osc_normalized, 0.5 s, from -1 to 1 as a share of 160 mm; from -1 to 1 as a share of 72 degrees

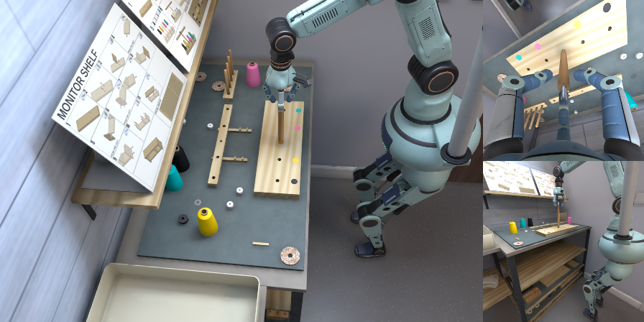R 461 109 1107, 0 0 -100, 87 50 0, 39, tips 0 -28 147, 23 14 146, -24 14 147. Base. Camera 463 1076 2053, 9 -61 -79, -100 -6 -8

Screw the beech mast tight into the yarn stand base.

[0.000, 0.001, -0.011, 0.000, 0.000, 0.000, 0.76, 0.000, 0.080, 0.000, -0.059, -0.039, 0.004, 0.071, -0.043, 0.001, 0.000, 0.000, 0.000]
